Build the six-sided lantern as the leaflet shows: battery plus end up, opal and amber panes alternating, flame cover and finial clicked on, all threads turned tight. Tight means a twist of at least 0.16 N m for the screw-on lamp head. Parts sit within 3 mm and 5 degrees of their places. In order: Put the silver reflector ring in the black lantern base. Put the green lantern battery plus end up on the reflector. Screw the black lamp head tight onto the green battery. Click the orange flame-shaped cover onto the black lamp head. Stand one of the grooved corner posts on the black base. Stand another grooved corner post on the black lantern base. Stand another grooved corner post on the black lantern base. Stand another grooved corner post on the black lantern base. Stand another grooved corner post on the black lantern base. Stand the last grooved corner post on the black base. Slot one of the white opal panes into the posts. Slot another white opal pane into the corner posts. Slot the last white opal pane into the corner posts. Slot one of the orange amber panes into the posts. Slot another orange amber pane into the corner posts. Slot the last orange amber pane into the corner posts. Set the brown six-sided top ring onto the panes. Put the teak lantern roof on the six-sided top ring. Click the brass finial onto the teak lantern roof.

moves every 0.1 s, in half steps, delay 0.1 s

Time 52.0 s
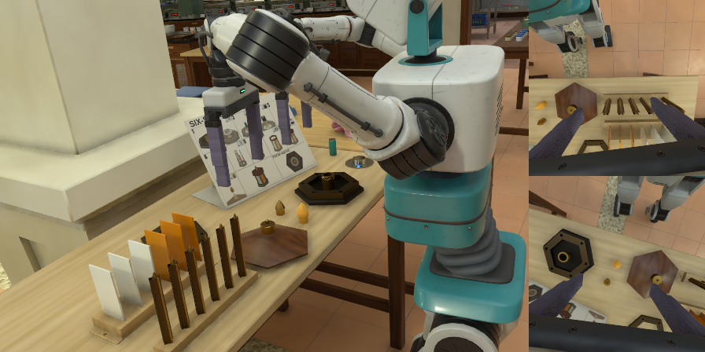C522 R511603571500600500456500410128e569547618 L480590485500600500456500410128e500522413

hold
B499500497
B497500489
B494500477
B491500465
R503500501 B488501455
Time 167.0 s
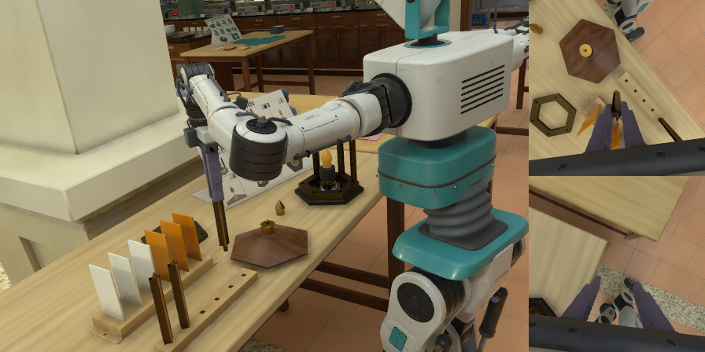C522 R615632650500600500595500468061e688570635 L464614515500600499527500404017e487566447

L537502615502566499500
L538504613502566499500
L542502613502564499500
L544502612500564500500
L548500610500566500500e462502617
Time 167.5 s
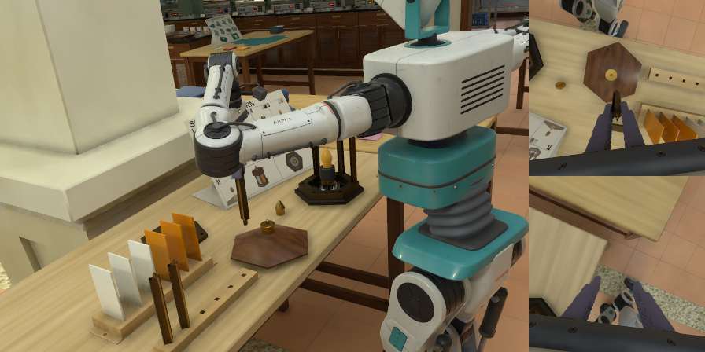C522 R615632650501600500595500468061e688570635 L474615546500600499466499406017e470573477

L552498610502566499500e473478608
Re500502500 L554494609502566499500e485464604
L555494607502566499500e495466611
L557494606502566499500e503464605
L558496605502566499500e513472607
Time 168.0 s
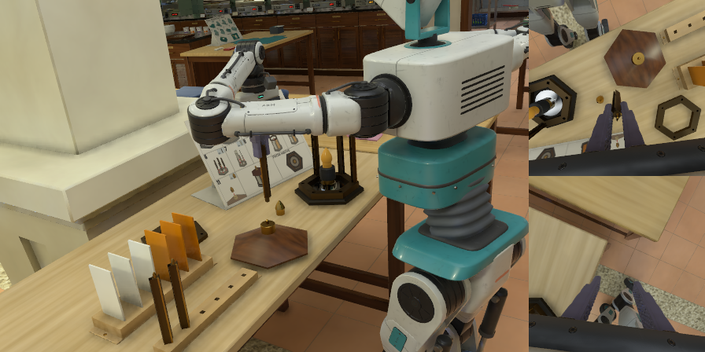C522 R615632650501600500595499468061e688570635 L489614576500600499417499445017e466565508

Re500498500 L558496605503566501500
L557498606503564501500
L557500608502562499500
L559508607502558499500
L555516602502544499500
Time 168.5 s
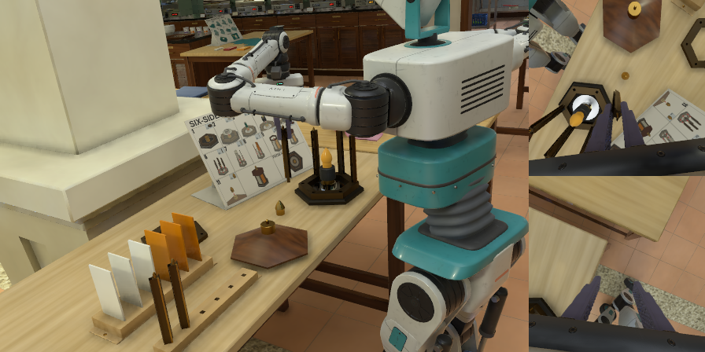C522 R615632650501600500595499468061e688570635 L505614605500600498400500502017e476562538

L546526589502530499500
L529532557504514498500
L513534527504504500500
L502524510
L500510504
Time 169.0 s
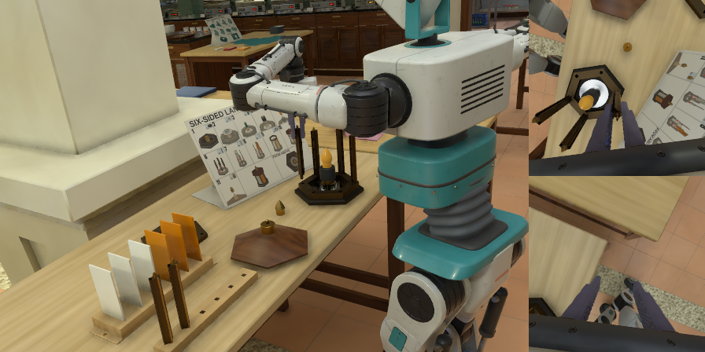C522 R615632650500600500595500468061e688570635 L513621618500600500401500516017e484565550

L501504502
hold
L499500498
hold
hold
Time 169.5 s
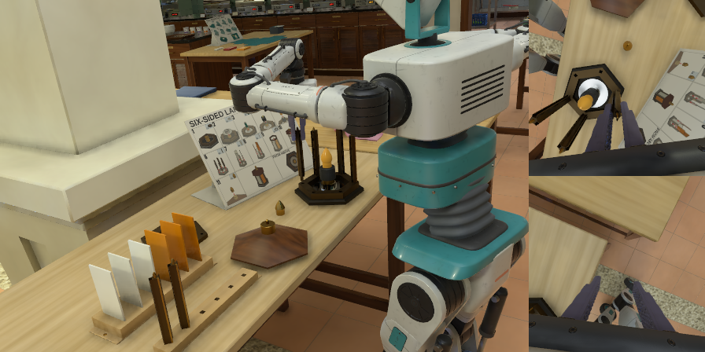C522 R615632650500600500595500468061e688570635 L513622619500600500401500516017e484566550

L500504500
L500508500
L500510500
L500510500
L500510500
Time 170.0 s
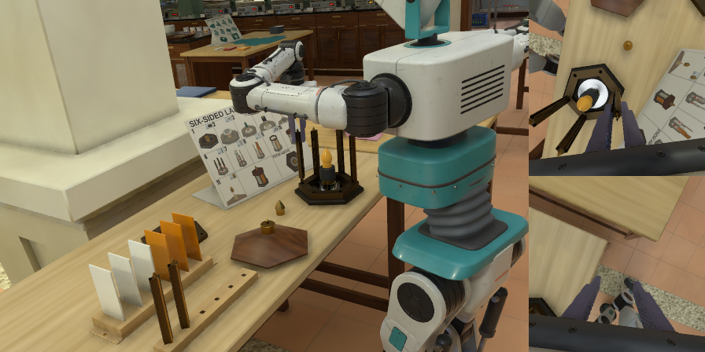C522 R615632650500600500595500468061e688570635 L513624619500600500401500516017e484567550

L500508500
L499508498
L499510498
L500510500
L500508500
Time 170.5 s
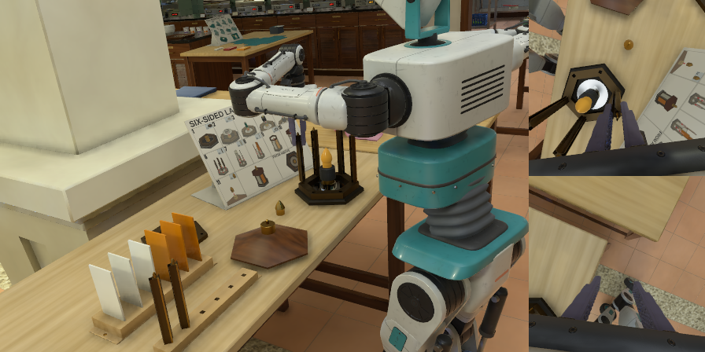C522 R615632650500600500595500468061e688570635 L513626618500600500401500516017e484569550

L500508500498500501500
L500508500
L500506500
hold
hold
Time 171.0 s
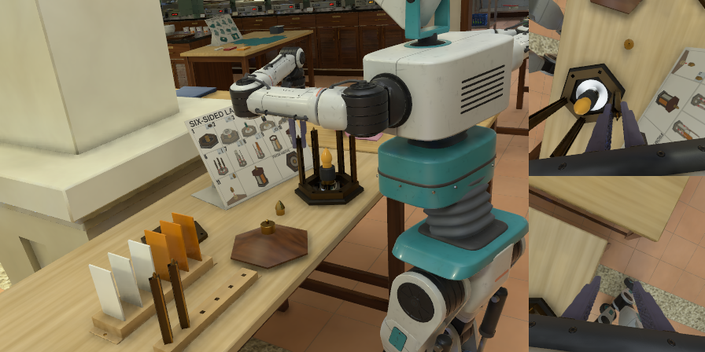C522 R615632650500600500595500468061e688570635 L513628619500600500401500516017e484569550

L499500498500500500515
hold
hold
hold
hold
hold
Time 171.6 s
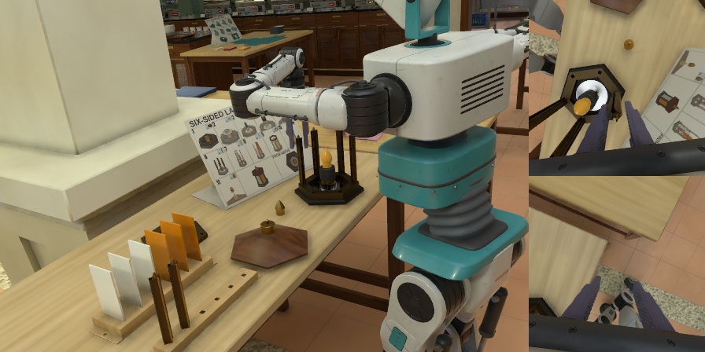C522 R615632650500600500595500468061e688570635 L513628618500600500401500516032e484569550

L500478500
L500454500
L499432498e502462499
L496424491500502500503e500458496
L483432464e482462471
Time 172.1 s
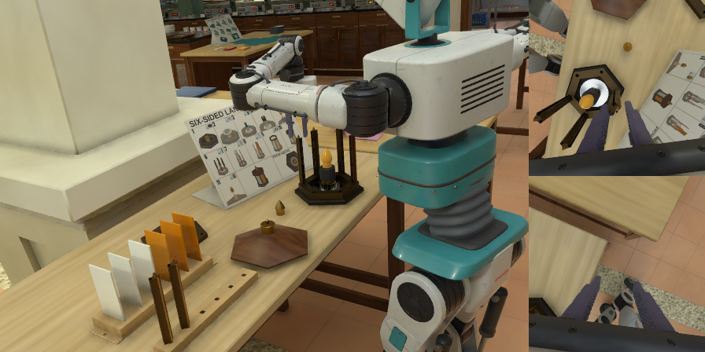C522 R615632650500600500595500468061e688570635 L513617618500600500401500516032e484565550

L470446432e463458440
L457462405499504498500e450466413
L451478386499508498500e447476392
L447494379497510499500e450488380
L446502377497510499500e459502376
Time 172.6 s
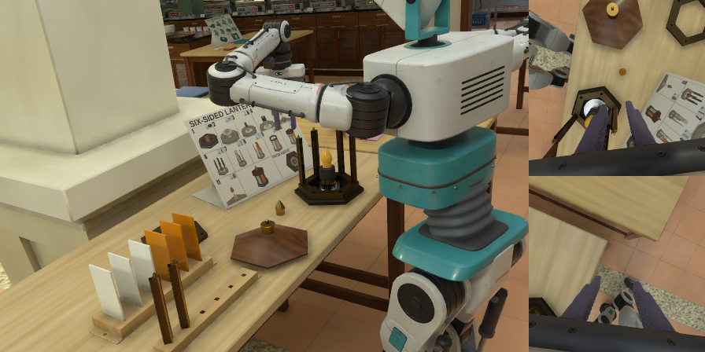C522 R615632650500600500595500468061e688570635 L503606595500600501402500520035e474555531

L448512376497510499500e469516373
L448518376498510501500e481522370
L447522379498510501500
L447526379497510499500
L447526379497510499500
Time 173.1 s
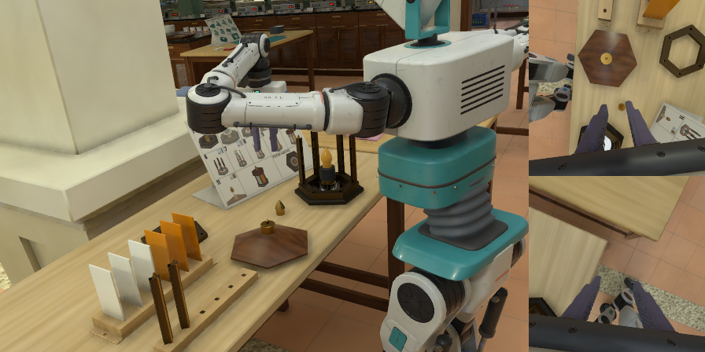C522 R615632650500600500595500468061e688570635 L487610559500600501405500530035e467561488

L446524377497510499500
L448514376498512501500
L449504378498512501500
L447496379498510501500
L446490380498510501500
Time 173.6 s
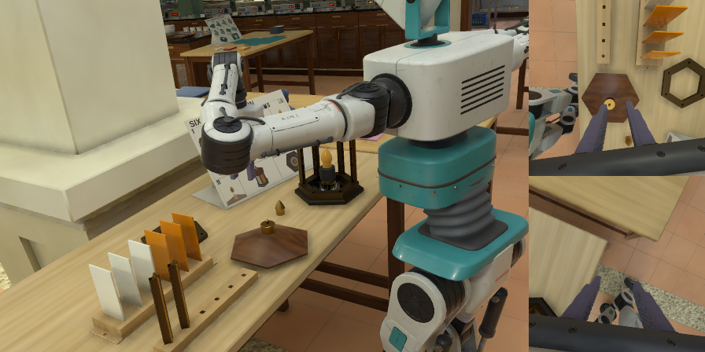C522 R615632650500600500595500468061e688570635 L472613526500600501408500540035e481568454

L446484380496510502500
L446484380496510502500
L446486380498510501500
Re500502500 L445490378498510501500e563486450
L445496378498510501500e564460459
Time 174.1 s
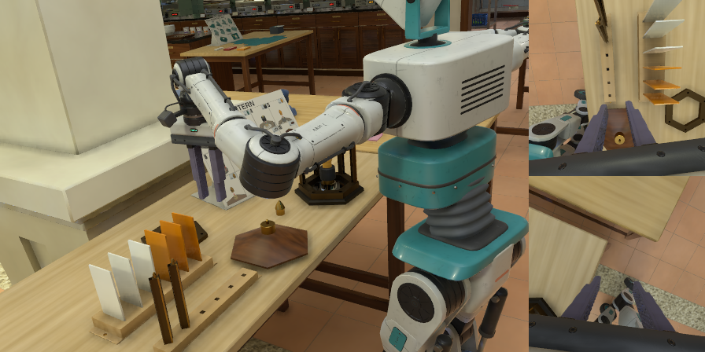C522 R615632650500600500595500468061e688570635 L459610497500600501412500548035e495570439

Re500496500 L446500380498508501500e561442469
L446510382498508501500e552438478
L448524390499506503500e538454487
L460542415499504503500e521484492
L473558447
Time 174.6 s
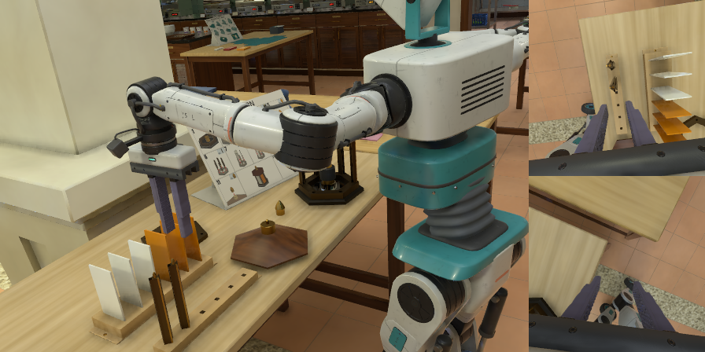C522 R615632650500600500595500468061e688570635 L446613466501600501416500554035e510558431

L485572474
L494574492
L498560501
L498542501
L500520500
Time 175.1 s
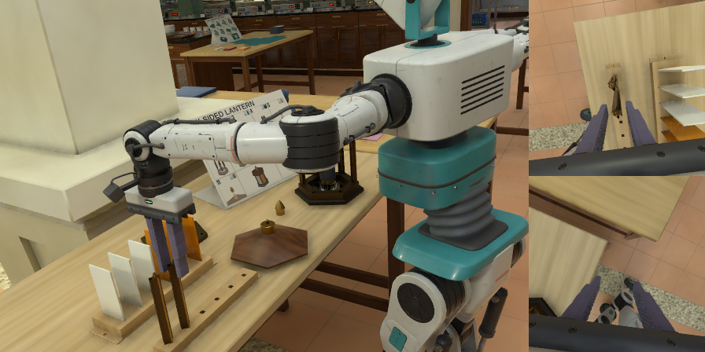C522 R615632650500600500595500468061e688570635 L443631461500600500416500554035e511559430

L500506500
hold
hold
L500500500500500500466
hold
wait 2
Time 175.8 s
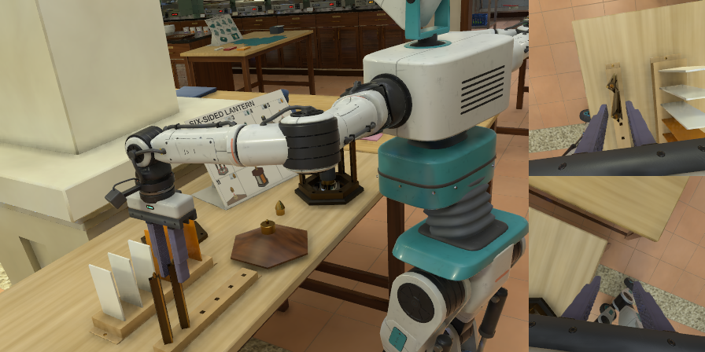C522 R615632650500600500595500468061e688570635 L443632461500600500416500554022e512559430

hold
hold
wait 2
L500478500
L501454502
L504444514
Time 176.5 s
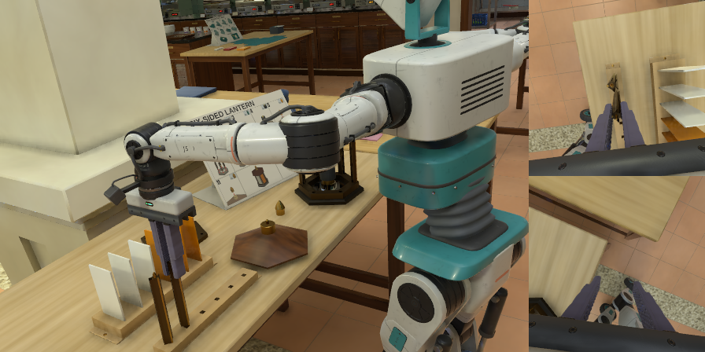C522 R615632650500600500595500468061e688570635 L443627461500600500416500554017e512558430

L510444531
L519452564500504500500e484502508
L530462596500508500500e471506514
L537474615500510500500e460512519
L540484623499512498500
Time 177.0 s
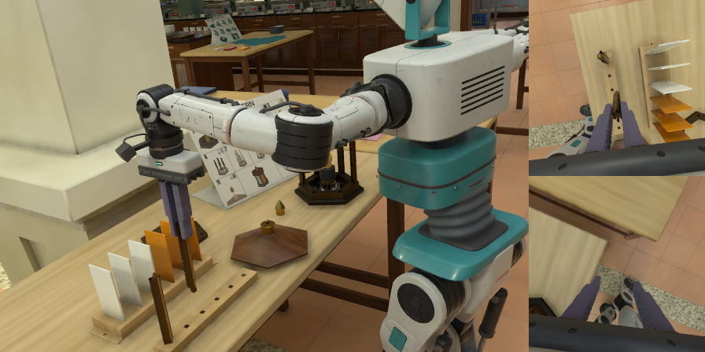C522 R615632650500600500595500468061e688570635 L449615481499600499419500558017e506559433

L539492625502514499500
L539496625502516499500
L539498625502516499500
L538500628502516499500
L540500627501516497500
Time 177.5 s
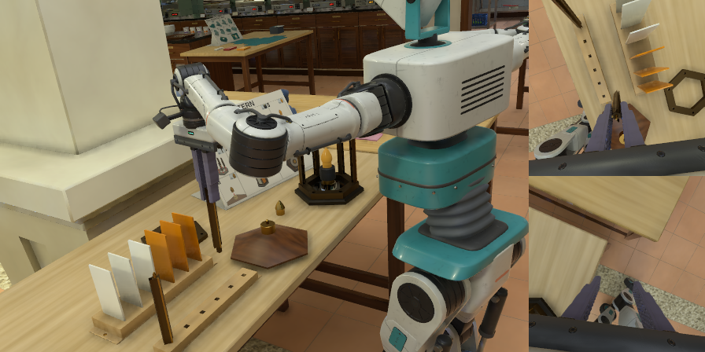C522 R615632650500600500595500468061e688570635 L460614515499600499428500569017e487565447

L545500625501516497500
L550500620502516499500
L557500617503516501500e444528615
L572498610502516499500e455516612
L584498602500516500500e466490611
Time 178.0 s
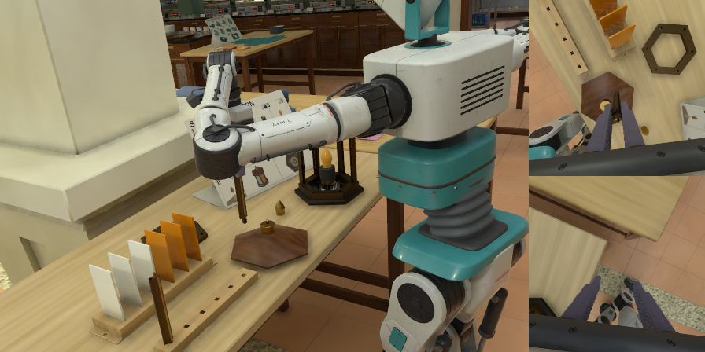C522 R615632650501600500595499468061e688570635 L476614547500600500439500579017e469574478

L591496594502516499500e475466602
Re501500502 L597494589502516499500e485454600
L603496582502514499500e496460608
L606496578502514499500e505458608
L607498578501516497500e515470617
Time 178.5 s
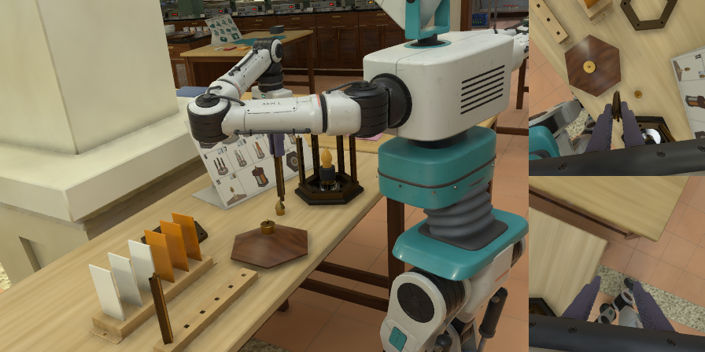C522 R615632650501600500595499468061e688570635 L502613571499600499451500587017e467563508

L607498578501516497500e526480620
L607502578501514497500e537488620
L607508576502514499500e547490615
L599518570502510499500
L586528561504506498500
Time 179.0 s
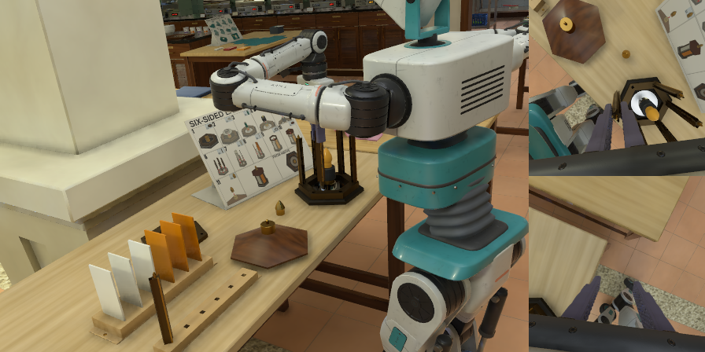C522 R615632650501600500595499468061e688570635 L531615591499600499463501593017e478560541

L556534540503504496500
L526534519
L508522507
L502510504
hold
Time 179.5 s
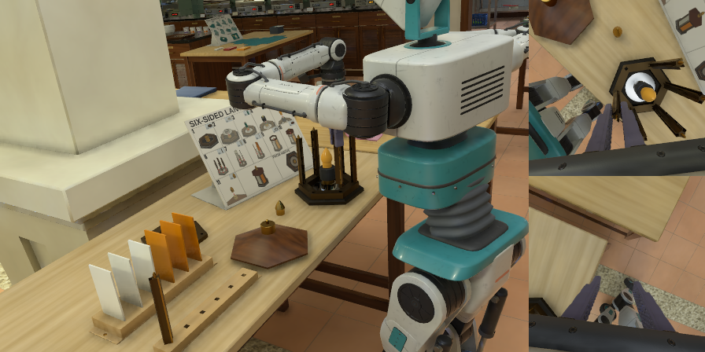C522 R615632650500600500595500468061e688570635 L539622597500600500465500594017e483563548

L500502500
hold
hold
hold
L499504498
L499508498
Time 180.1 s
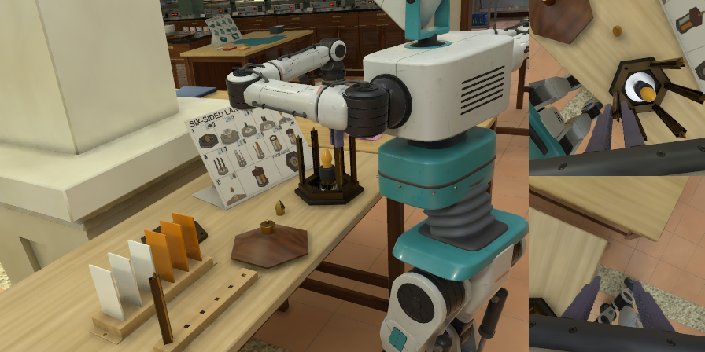C522 R615632650500600500595500468061e688570635 L539622597500600500465500594017e482563548

L500510500
L500510500
L500508500
L500508500
L500508500
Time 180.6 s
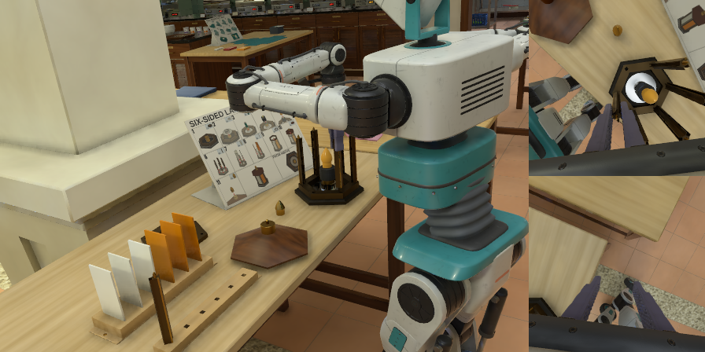C522 R615632650500600500595500468061e688570635 L539625597500600500465500594017e482565548

L500510500
L500510500
L500510500
L500508500
L500508500
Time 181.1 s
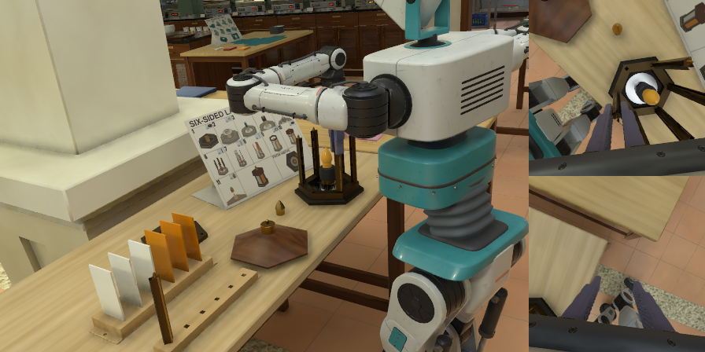C522 R615632650500600500595500468061e688570635 L539628597500600500465500594017e482566548

hold
hold
L500500500
hold
L500500500500500500515
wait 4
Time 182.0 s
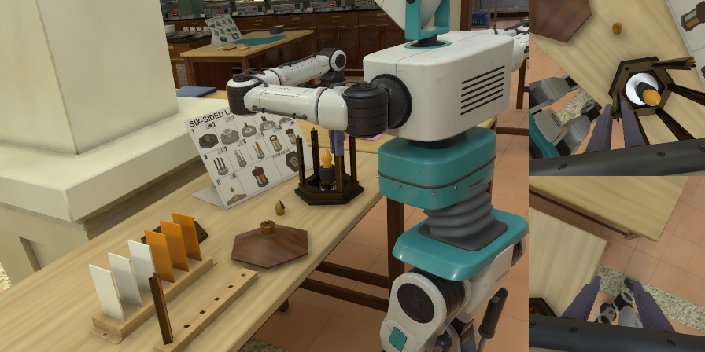C522 R615632650500600500595500468061e688570635 L539628597500600500465500594030e482567548

hold
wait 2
L500480500
L499456498
L499434498
L495424494500500500503
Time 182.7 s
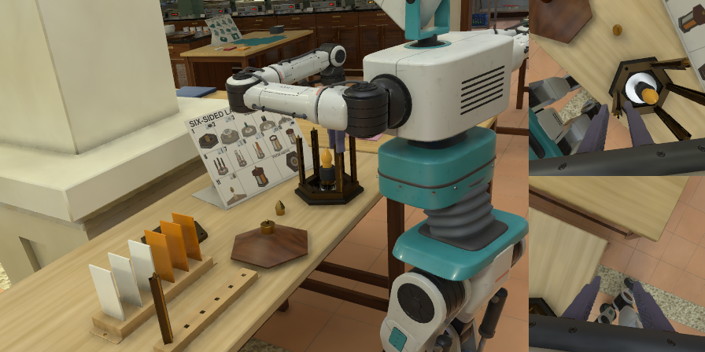C522 R615632650500600500595500468061e688570635 L539622596500600500465500593032e482563548

L481432474e489460476
L462448452498496501500e473464451
L441468426498494501500e455462415
L428482408500492500500e447478388
L424494399500488500500e451500377
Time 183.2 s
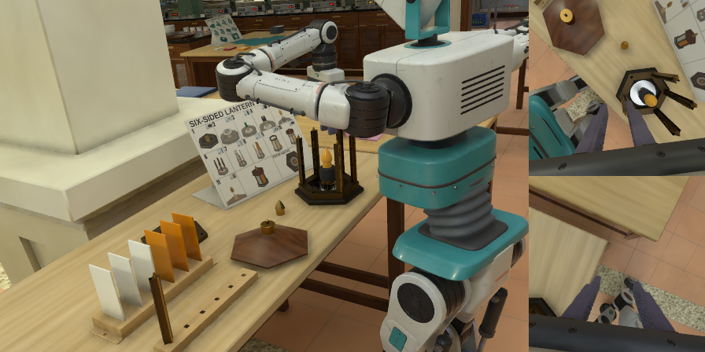C522 R615632650500600500595500468061e688570635 L529608584500600500462500592035e473554530

L423504397498486501500
L423512397497486499500
L423516397497486499500
L422518395498484501500
L422520395498484501500
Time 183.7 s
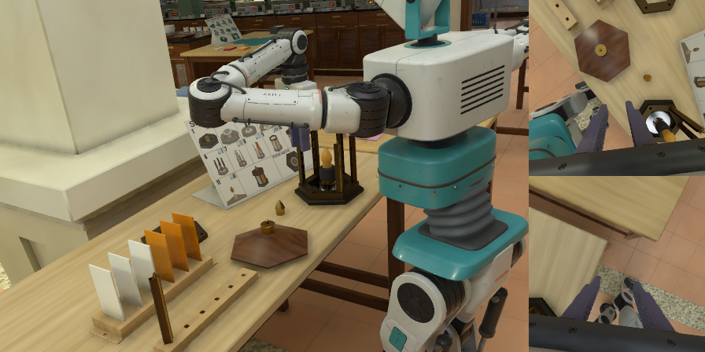C522 R615632650500600500595500468061e688570635 L508609556500600501450499587035e467561491

L423520397498486501500
L425520396496486502500
L426516395496486502500
L426510394498486501500
L425502392498484501500
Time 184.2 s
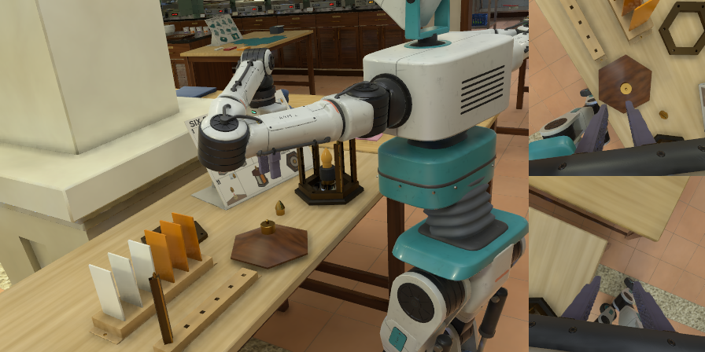C522 R615632650500600500595500468061e688570635 L488614528500600501439500579035e482568453

L426494391498484501500
L429488392498486501500
L429484392498486501500
Re500502500 L429484392498486501500e565474456
L429484392498486501500e564446463
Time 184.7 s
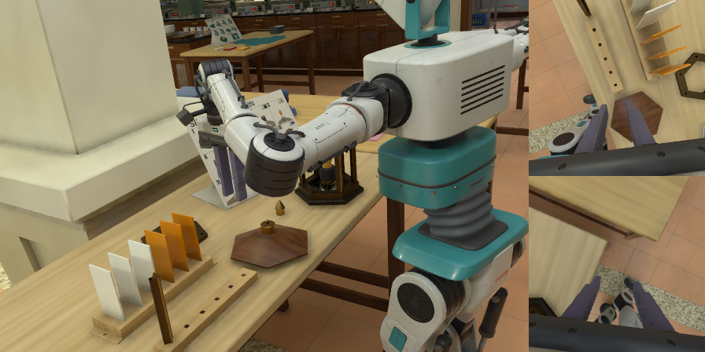C522 R615632650500600500595500468061e688570635 L468611499501600501428500570035e503567434

L428486390497484504500e557434475
L426490391497484504500e543432488
L426496391497486504500e525452497
L425502392499488503500e507480501
L428518395498490501500e493500503
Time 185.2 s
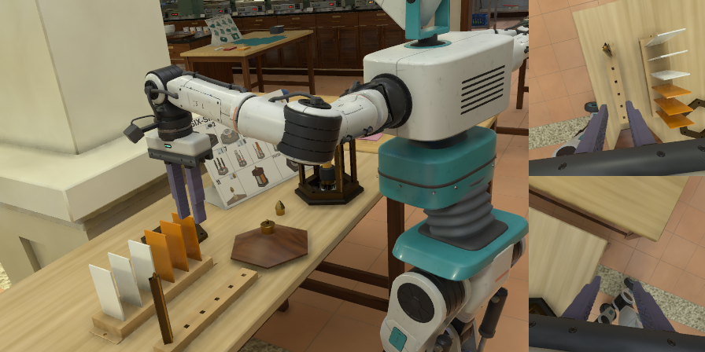C522 R615632650500600500595500468061e688570635 L449609470501600501419500559035e512554431

L434532403496492502500e483508506
L451546428497494504500
L468558455
L483570479
L495574494498500501500
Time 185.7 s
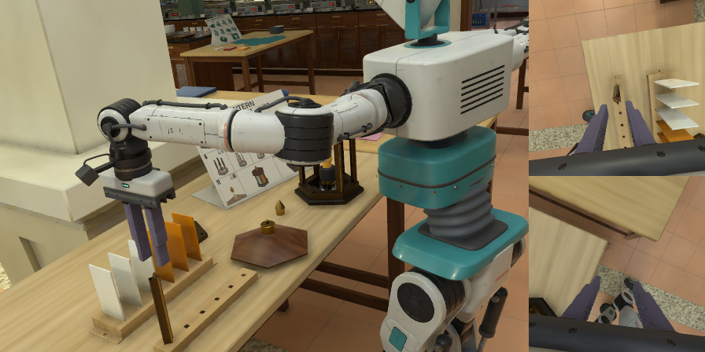C522 R615632650500600500595500468061e688570635 L437620451500600501416500555035e509557432

L500558500
L500538500
L500520500
hold
hold
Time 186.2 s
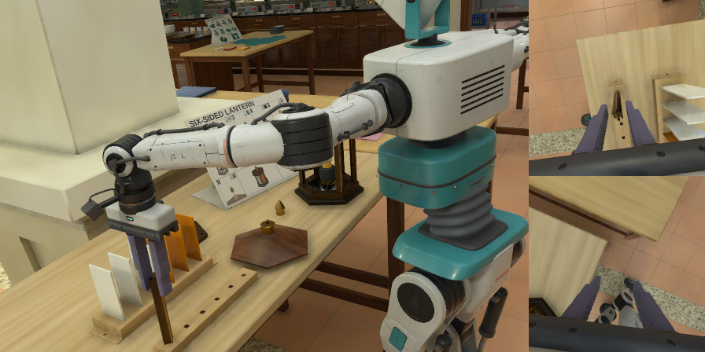C522 R615632650500600500595500468061e688570635 L436632450500600500416500555035e509558432

hold
L500500500500500500466
hold
hold
hold
hold
